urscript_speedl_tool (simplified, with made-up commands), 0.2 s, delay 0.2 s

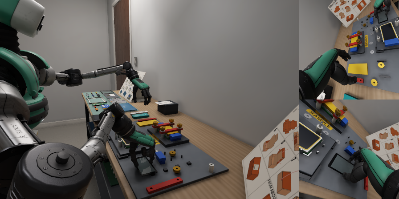R -19 371 584, 5 100 -7, 93 -2 37, 25, tips 15 19 124, 16 73 125, 6 44 66, -9 40 58, -21 40 53. L -50 253 1009, 1 100 0, -81 1 59, 65, tips 15 -7 124, 24 -87 125, 6 -87 125, -10 -40 66, -21 -39 60. Base. Camera 400, 0 23 97, 100 -1 0

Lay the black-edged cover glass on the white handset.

right: speedl(in_tool([0.025, -0.003, -0.085, 0.00, 0.00, 0.00]), a=5)
right: rq_move(229)
right: set_thumb([0.000, 0.000, 0.000])
right: set_index([0.000, 0.000, 0.000])
right: set_middle([0.000, 0.000, 0.000])
right: set_ring([-0.005, 0.004, -0.002])
right: set_little([0.000, 0.000, 0.000])
left: speedl(in_tool([0.000, 0.000, 0.000, 0.00, 0.00, 0.00]), a=5)
left: rq_move(81)
left: set_thumb([0.000, 0.000, 0.000])
left: set_index([0.000, 0.000, 0.000])
left: set_middle([0.000, 0.000, 0.000])
left: set_ring([0.000, 0.000, 0.000])
left: set_little([0.000, 0.000, 0.000])
set_base([0.000, 0.000, 0.00])
